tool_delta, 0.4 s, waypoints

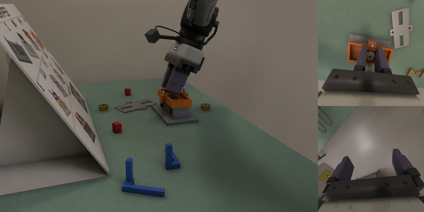R 413 -57 588, -12 99 -8, 15 10 98, 94. L 33 187 681, -36 93 -12, -31 1 95, 22. Base. Camera 264, 0 33 94, 100 -1 0

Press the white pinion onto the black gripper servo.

R500500500 L498500502500500500479 B500500500
